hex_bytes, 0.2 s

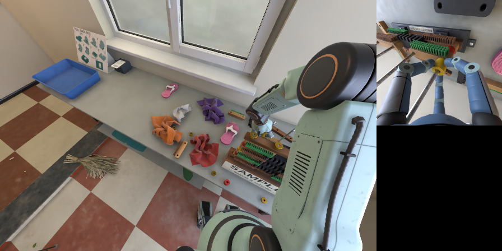R 428 641 366, 52 85 1, -45 26 85, 25, tips 0 -19 146, 18 10 146, -19 11 147. Base. Camera 774, 0 84 55, 100 0 0

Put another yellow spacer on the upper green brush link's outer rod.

800800800800800800EE28007DC81183B81C8107CA82981A800800800
